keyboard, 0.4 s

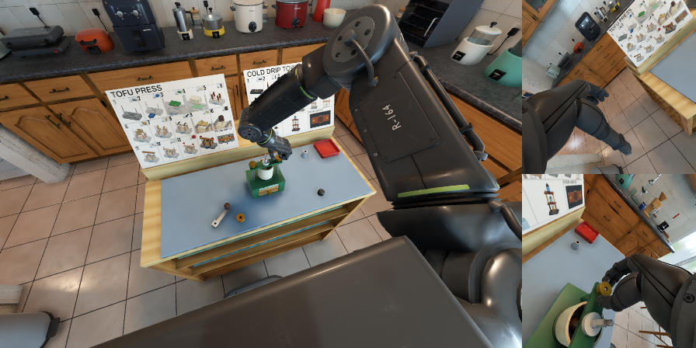R 66 496 432, 0 100 0, 98 -1 20, 22, tips 13 21 104, 20 56 105, 5 56 105, -8 34 56, -18 33 50. L -546 278 45, 0 100 0, 29 0 -96, 81, tips 13 10 103, 18 -89 104, 3 -89 105, -11 -90 102, -24 -88 86. Base. Head -17 54. Camera 1464, 0 81 58, 100 0 0

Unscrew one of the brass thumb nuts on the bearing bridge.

R> q11 x18 thumb 2 15 -5 index -1 -5 -2 middle 0 -6 -3 ring 0 1 -2 little 1 0 -2
